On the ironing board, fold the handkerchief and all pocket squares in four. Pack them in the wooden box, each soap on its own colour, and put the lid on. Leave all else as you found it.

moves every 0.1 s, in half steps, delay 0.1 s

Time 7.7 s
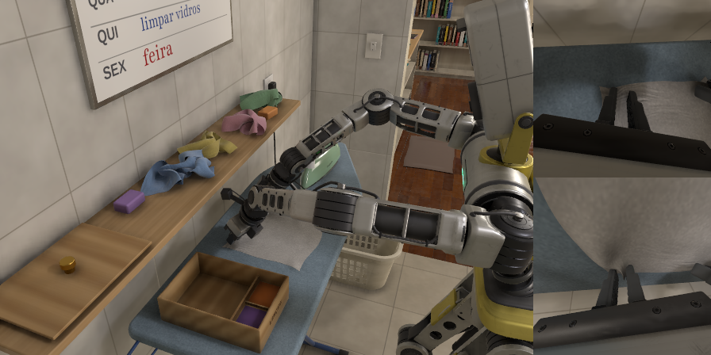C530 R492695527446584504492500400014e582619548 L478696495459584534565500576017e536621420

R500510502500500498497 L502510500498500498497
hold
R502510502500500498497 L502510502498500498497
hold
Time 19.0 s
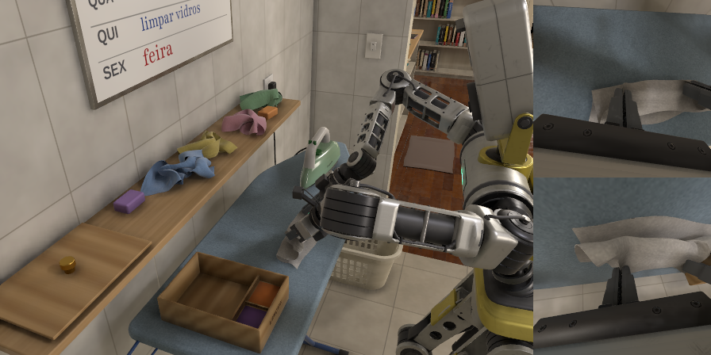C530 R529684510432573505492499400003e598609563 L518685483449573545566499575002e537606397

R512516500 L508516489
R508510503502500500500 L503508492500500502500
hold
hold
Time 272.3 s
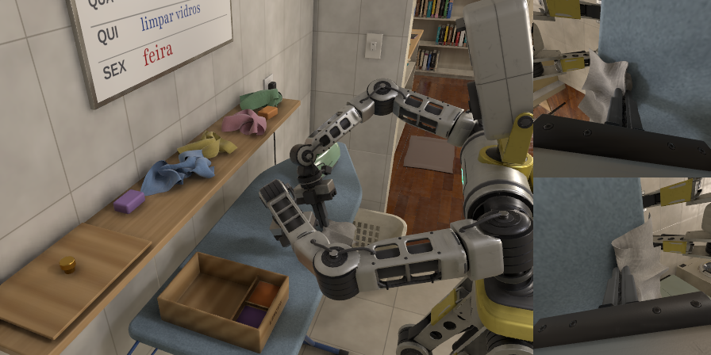C530 R544694506529592472585462464002e586613551 L531694476543590509415538536002e536645406

R487502508 L481500504499500504500
R483500510503500504500 L477500507501500506500
R480500512503498504500 L473502509501500506500
R480500512503498504500 L471502508501500506500
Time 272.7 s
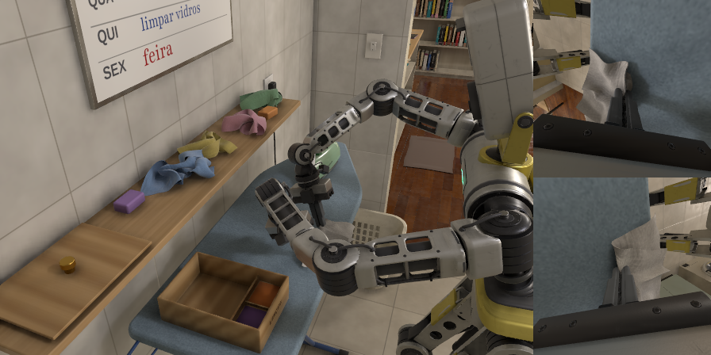C530 R541694508527593473586465464002e586613551 L527694478541591509414536536002e536645407

R480502512503500504500 L471500508499500506500
R482502512503500504500 L473500509499500506500
R487502510 L479502505499500506500
R491502507504500503500 L486502502
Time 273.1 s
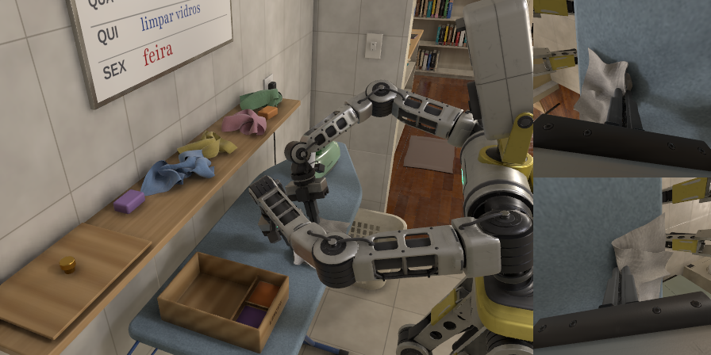C530 R537694509524594475587468463002e585613550 L522694480539592510413533537002e536643411

L490502501499500504500
hold
R499500504
hold
L496500497
R502502502 L501500496500500500500
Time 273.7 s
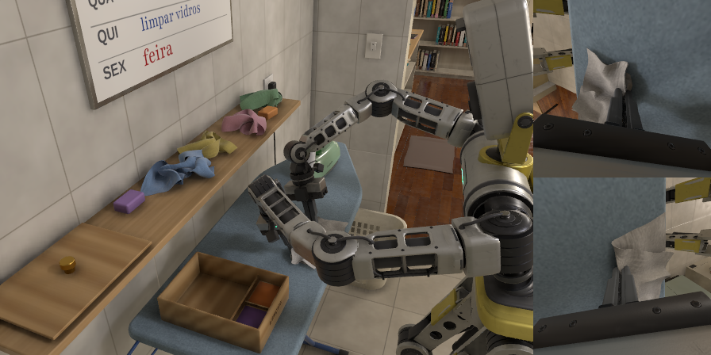C530 R536693510523594476588469463002e584613549 L521694481537592510412531537002e536643412

R504502503500500498500 L505500495
R506502503499500496500 L511502493498500498500
R508502501499498496500 L515502492496500497500
R508500499499498496500 L518500488497500496500
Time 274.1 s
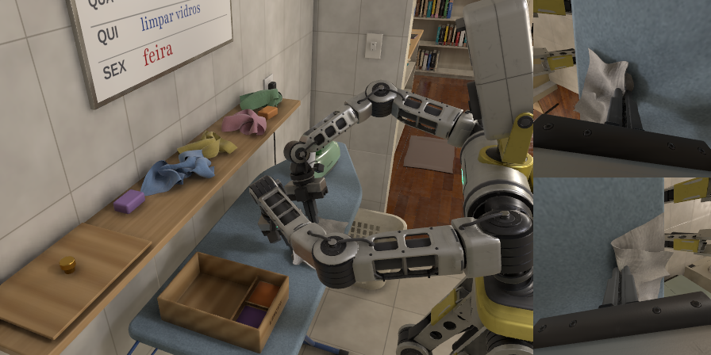C530 R537694509524594475587468463002e585614549 L523694480538592510413532537002e536643411

R508500499499500494500 L522500487497500496500
R508502499 L522502489497500496500
R510502499501500496500 L521502491
R510500499499500494500 L522500489499500496500
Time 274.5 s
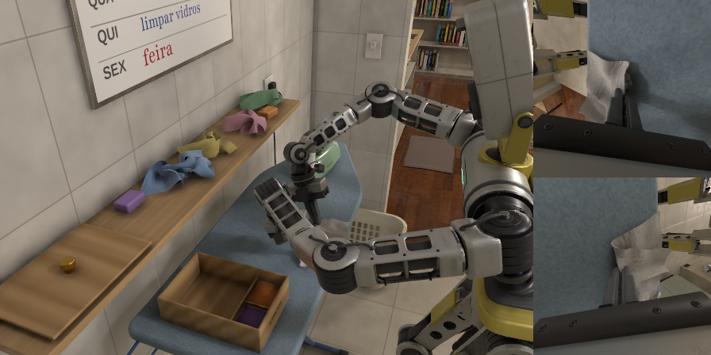C530 R538693508527593473586464464002e584614549 L527694478541591509414536536002e536644408

R508500499 L522500489499500496500
R508502499499498496500 L522500489497500496500
R508502499499500496500 L519502490497500496500
R506502501501500496500 L515502492
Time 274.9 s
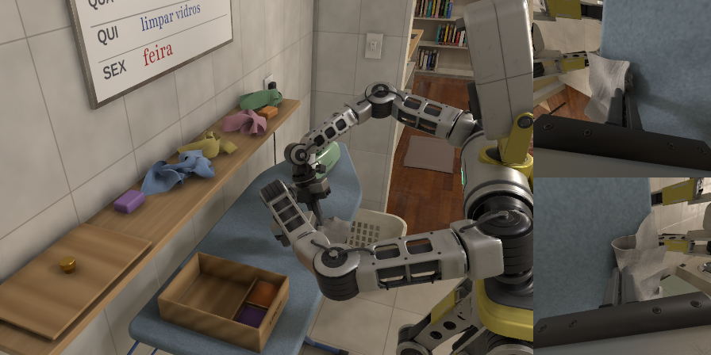C530 R540693508530591472585461465002e584614550 L532693476544590508415538536002e536645405

R504500503 L509502493498500498500
R502500502500500498500 L504500497
hold
hold
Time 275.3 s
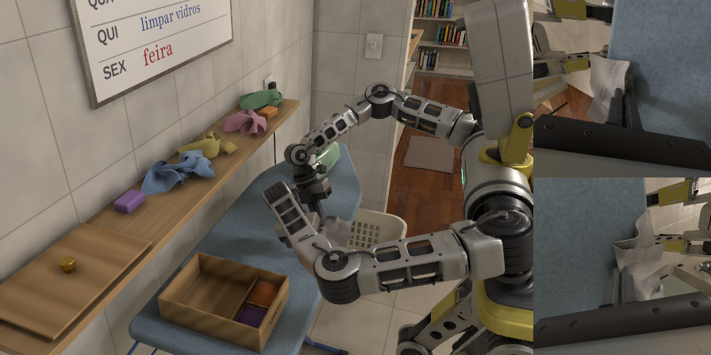C530 R541693507532590471584459465002e584615550 L535693475545589508415540535002e536646404

R499502504
R499502504502500500520 L498502498500502500520
R497500506 L498498498
R497496506 L496496499498500500500
R496492503 L496494501
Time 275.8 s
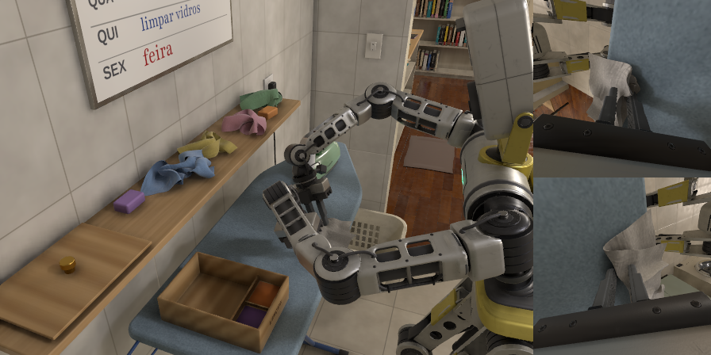C530 R541693507532590472584459465022e584615550 L535693474546589507416540536022e536646403

R498492502 L496494501
R498494502 L496492499
R498494502 L498492500
hold
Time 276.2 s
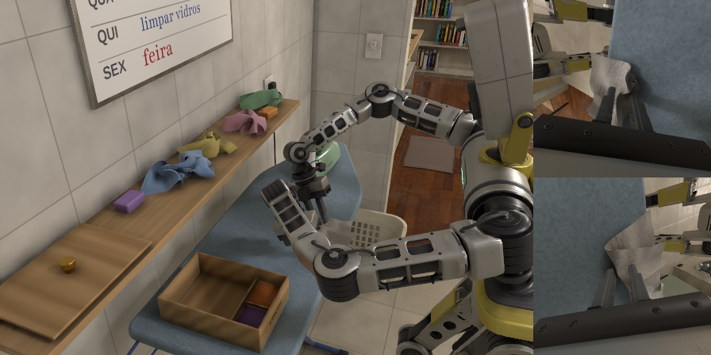C530 R541692508532590472584459465022e584614550 L534692474546589507416541535022e536645404

hold
hold
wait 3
R502500498
hold
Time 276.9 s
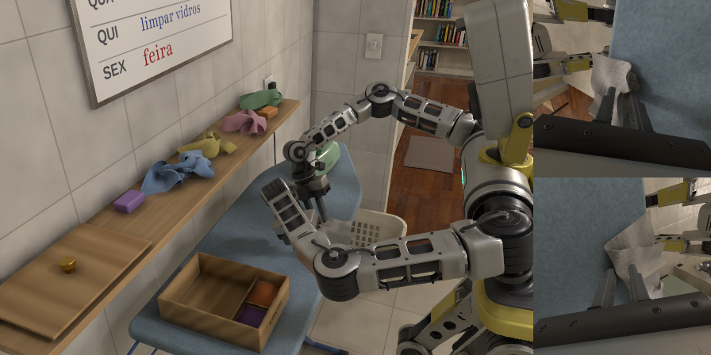C530 R541691508532590472584459465022e584614549 L534691474546589507416541535022e536645404

hold
hold
R500496502 L500494500
R500484502e500482500 L500482500e498480498
R500468500e500466498 L500466500e499464496
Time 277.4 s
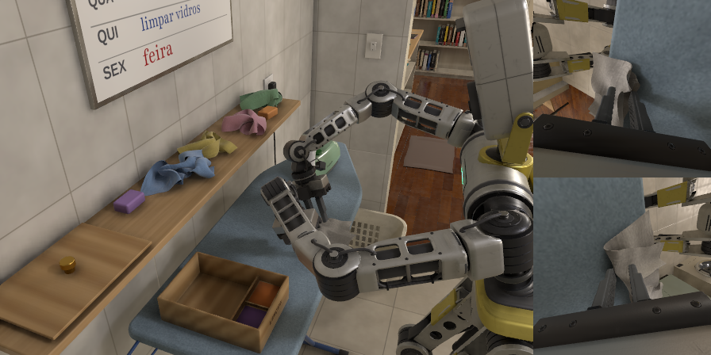C530 R541691508532590472584459465022e585614550 L534690474546589507416541535022e536645404

R500454498e500458500 L500454498e498458498
R500454498e502458500 L500456498e500460498
R500458500e500460500 L500460500e500460500
R500464500e500462500 L500464500e500462500
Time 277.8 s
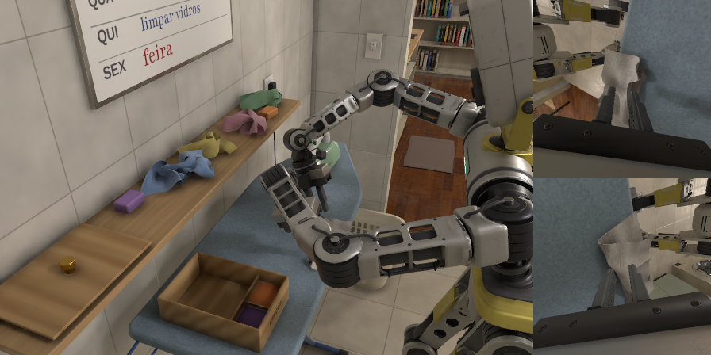C530 R541681508532590472584459465022e585605550 L534681474546589507416541535022e536636404

R500464500e500462500 L500464500e500462500
R500464500e500462500 L500464500e500464500
R500470500e498466500 L500470500e502466500
R500484500e498478500 L500484500e502476500
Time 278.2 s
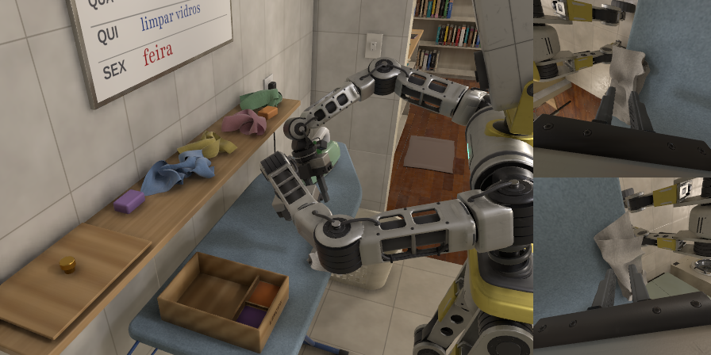C530 R541673508532590472584459465022e585597549 L533673474546589507416541535022e536628404

hold
hold
hold
hold
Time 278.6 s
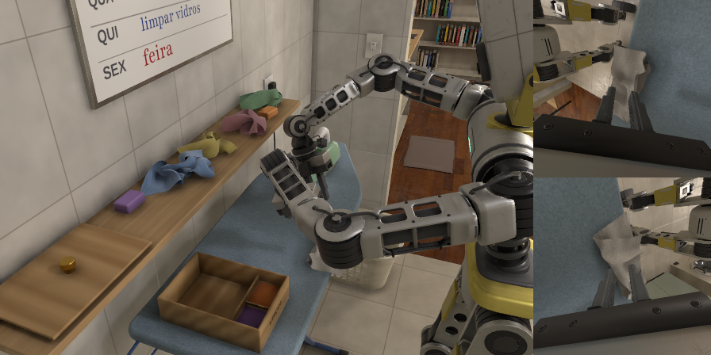C530 R541672508532590472584459465022e584594549 L534672474546589507416541535022e536625404

R502498502499494504534 L502498498502500502534
R505498505499486506500 L503498494503500506500
R509498505499480510500 L501500490505500509500
R513498506496474512500 L502502488505500511500
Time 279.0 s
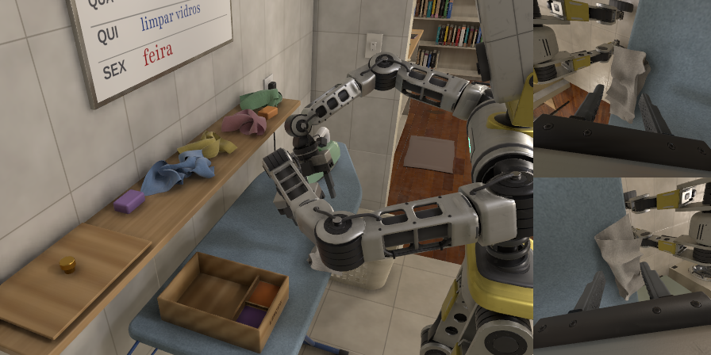C530 R542672509531591474588462471056e585594550 L534672473543590508415537536056e536625402

R515498508496470514500 L504502486507500511500
R515500508498468516500 L504502486506498513500
R515500508498468516500 L504500484506498513500
R515500506498468516500 L506502487506500513500
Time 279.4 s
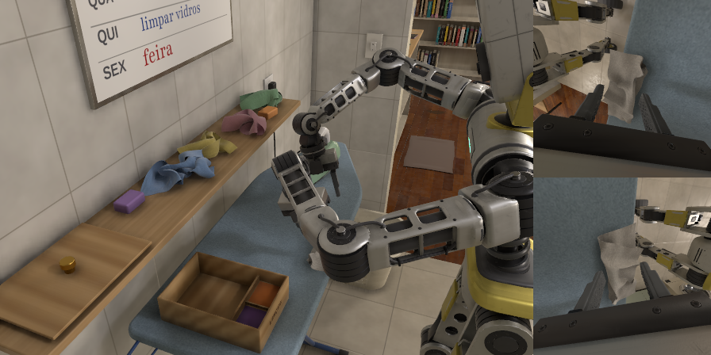C530 R545672510526594479596472492056e588592553 L534672471534593513411528537056e536625395

R515500506498466516500 L506502489506500513500
R516500504498466514500 L506502489506500513500
R514500504500468514500 L506500489507500511500
R514500504502468512500 L505500491507500511500
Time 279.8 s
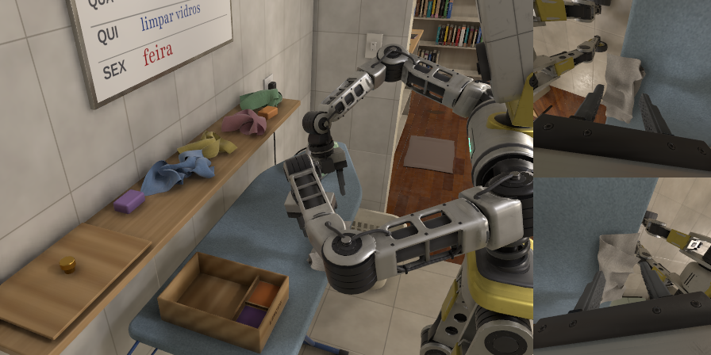C530 R548672511520596483597483517056e592590557 L536672468525595518409517538056e537625389

R514502504502466512500 L505502491507500511500
R514502504504466513500 L505502491505500509500
R514502504504466513500 L507502491505500509500
R512502504504466513500 L505502493507500509500
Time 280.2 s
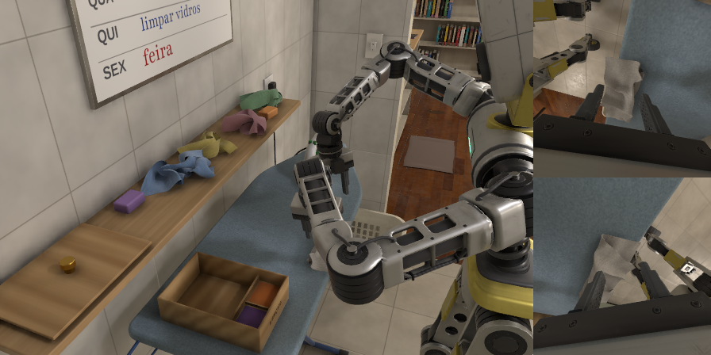C530 R551672512514599490591491541056e594588559 L537673466518596522408508539056e539625383

R512504504504466513500 L505504493505500509500
R512504502504466513500 L505504493505500509500
R512502500504466513500e508486501 L507504493505500509500
R510502499504466513500 L507504493507500509500
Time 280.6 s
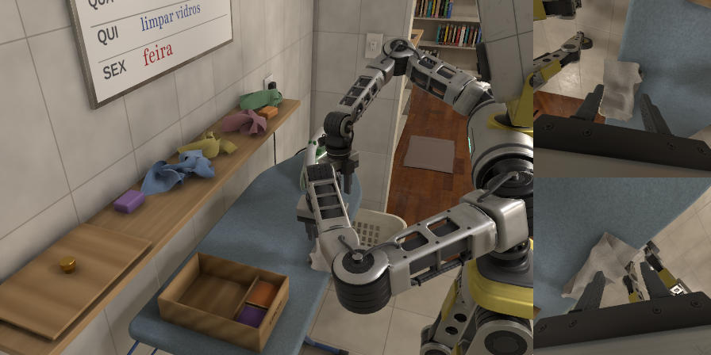C530 R554673512507600496579497561056e596587560 L538673464512596526408501539056e540625379

R510504499506466513500 L507504493505500509500
R510504499506468513500 L507504495505500509500
R508502497506468513500 L507504495505500509500
R509504495509468511500 L507504495505500509500
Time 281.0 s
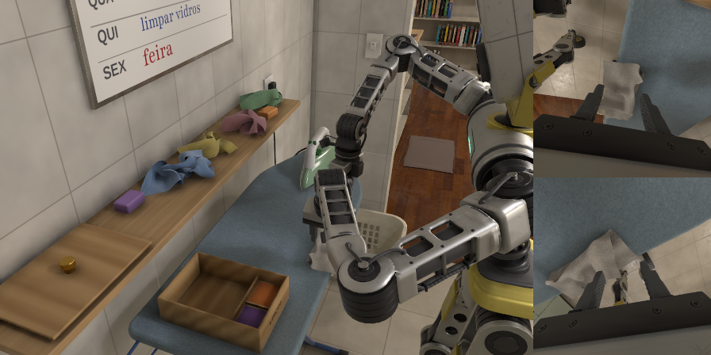C530 R556673512496600501559501581056e598584561 L540674463505595530408492539056e542626375

R509506495509466511500 L507502495505500507500
R509506495508466513500e503504504 L505504495505500507500
R509504495508468513500e505514511 L505504495505500509500
R509506495508468513500 L507504495505500509500
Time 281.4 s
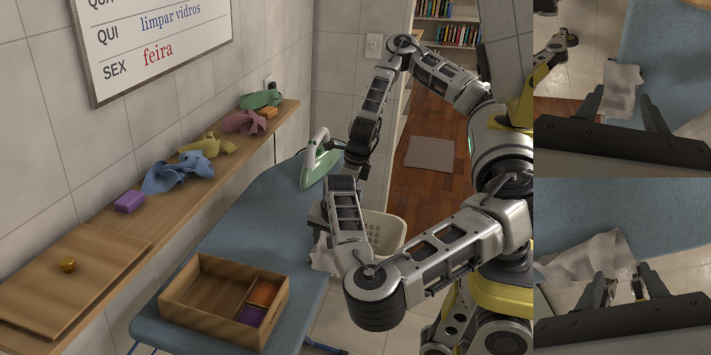C530 R558675511486599506537500593056e598584561 L541675462499594534409485538056e544627371

R507506495508468513500 L507506495505500509500
R507506495508466513500 L506506497505500507500
R507506493508466513500e501508504 L506506497505500507500
R509506493508468513500e503522510 L506506497505500509500
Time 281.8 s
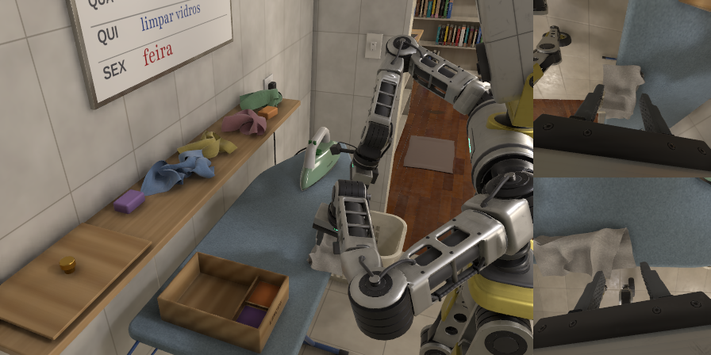C530 R560676510475596507512496599056e599585562 L542676461493592538410478537056e546627368

R509506493510468513500e501520508 L506506499503500508500
R507506493510468513500e499512504 L508506499503500508500
R507506493511468511500e501518506 L508506497505500509500
R507506493511468511500e504526513 L506504497505502509500
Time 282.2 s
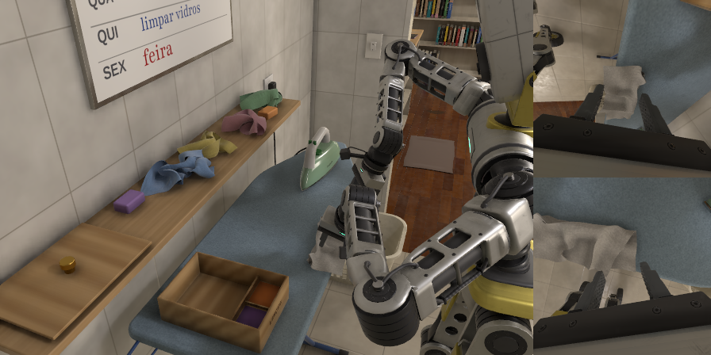C530 R561677508463593507488488599056e599588563 L544678460487591541412471537056e547628366

R507506493511468511500e505528511 L506504499505502507500
R509506493513468512500e506534515 L508506499505500507500
R507506491513468512500 L506506499503500508500
R507508491511468511500e505524509 L506506499503500508500
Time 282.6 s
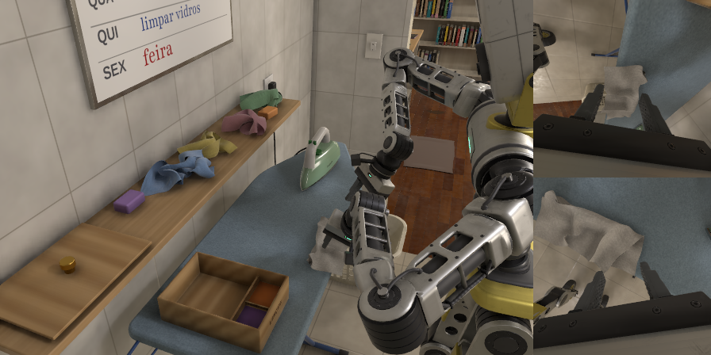C530 R563678506454589505466478591056e600595566 L545679460482588544414465536056e549630364

R507508491511466511500e511532511 L506508499505500509500
R507508491513466512500e512534516 L506508499505500509500
R505510491513468512500e510532513 L506508501503500508500
R506512489511468509500e513534512 L506510501503500508500
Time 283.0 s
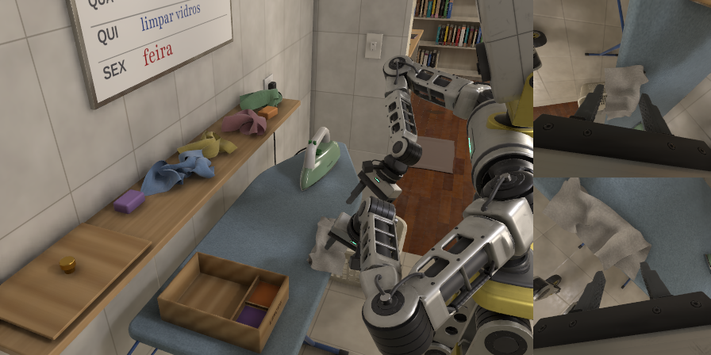C530 R565680504446584500447466578056e602601568 L547680460477585547416458535056e551631362

R506512489511468508500e515534512 L506510501503500506500
R504514488513468508500e513532510 L508514501503500506500e504506499
R504518488513466508500e509530505 L506518501503500508500e506512499
R502520488513468506500e508528503 L506520503503500508500
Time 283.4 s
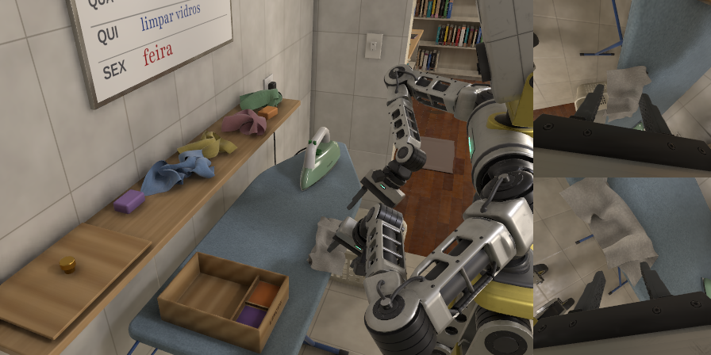C530 R565683502442581494432456559056e604608570 L548683460472583549419452534056e552633362

R502520488512474504500e506530501 L505520505503500506500
R500516484510478503500e523554511 L503516504
R500514484508480503500e556594517 L504514503502500502500
R500510484503484504500e579618512 L504512503501500504500
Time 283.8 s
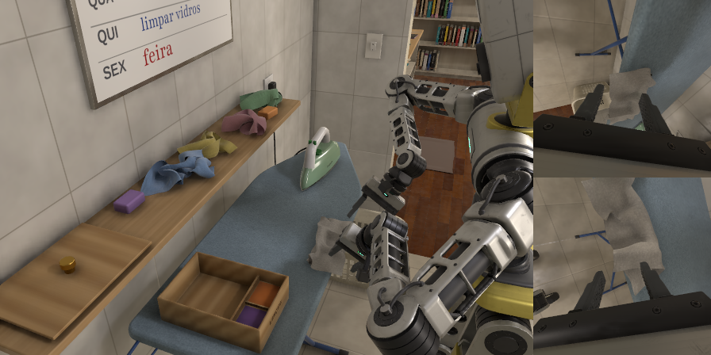C530 R566687498441580489424449541056e607617572 L549687461469580550421449533056e553637362

R501508494504488503500e589614502 L504510503
R501508508506492501500e575582496
R501506510e543540496 L500504500
hold
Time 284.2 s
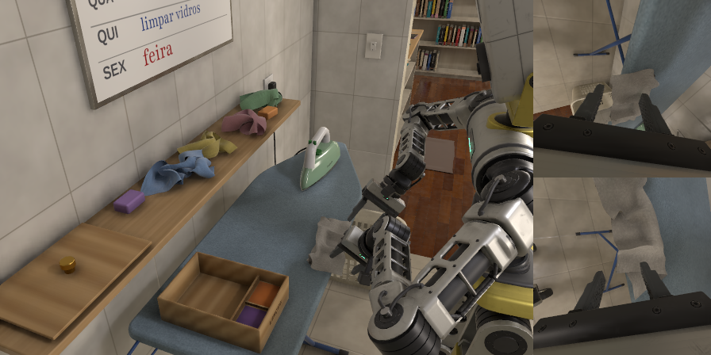C530 R566689498441580487421447533056e624639572 L550689461467580551422447533056e554638362

hold
R500500498500500500500
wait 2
R498504498 L500502502
R497508496500502498500 L497508504
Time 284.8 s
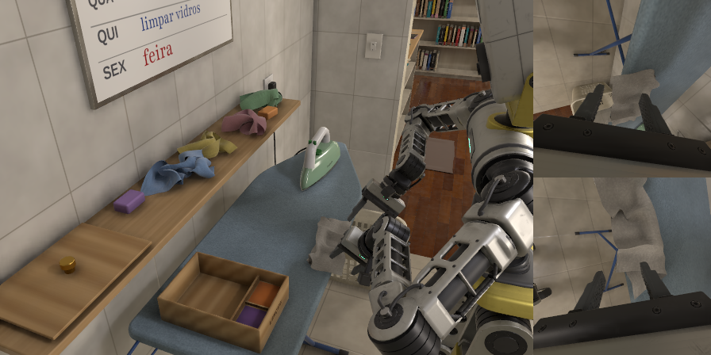C530 R566689498441580487422447533056e625640572 L550689461467580551422447533056e554639362

R497512496501502496500 L495514507
R493516495499502494500 L493516509
R490518497499500494500 L492518511
R488518496499500496500 L491518511
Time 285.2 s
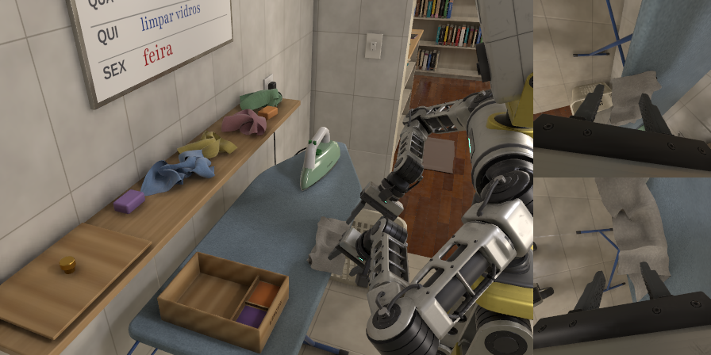C530 R565692497443581488421449534056e623642571 L549691462467580551422447533056e554640364

R488516498 L491516511
R488514498500500498500 L491514511
R490510501 L491510509
R492506501 L493508505
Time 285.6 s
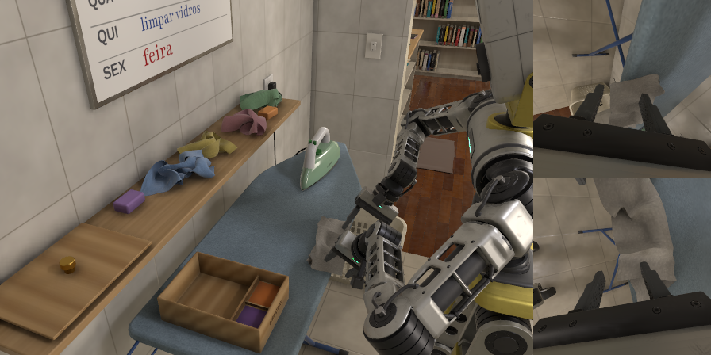C530 R562695497445583487419451534056e622643569 L547695465467580551422447533056e553642366

R496504499
hold
R500500500
hold
